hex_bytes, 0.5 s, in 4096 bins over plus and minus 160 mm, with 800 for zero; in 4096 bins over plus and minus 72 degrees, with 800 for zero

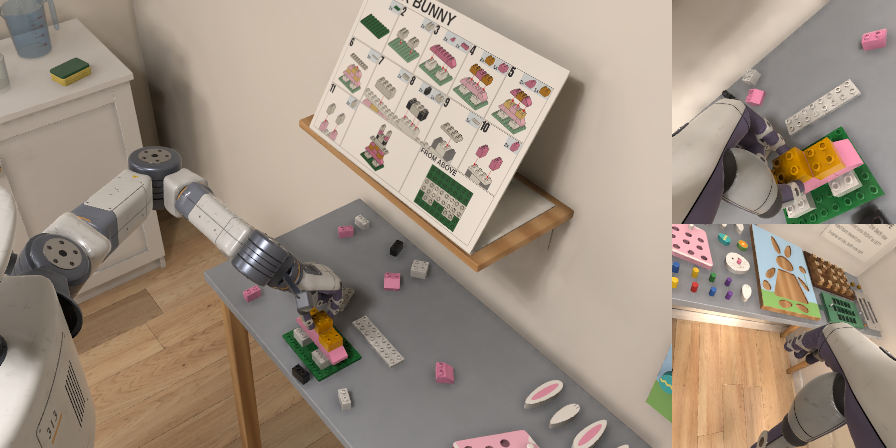R -29 917 372, 0 100 0, 100 0 6, 96, tips 15 -12 123, 21 106 124, 4 106 125, -13 107 122, -28 104 102. L -29 1060 937, 1 100 -2, -82 0 -57, 15, tips 15 -25 124, 15 -65 126, 7 -45 63, -10 -42 56, -22 -42 51. Base. Camera 1944, 0 66 75, 100 0 0

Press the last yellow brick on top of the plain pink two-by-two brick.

8008008008008008000008008008008008008008008008008008008008008008007F3805690800800800A127E79D18357D961684380080E84080281E8347F880D82A800800800
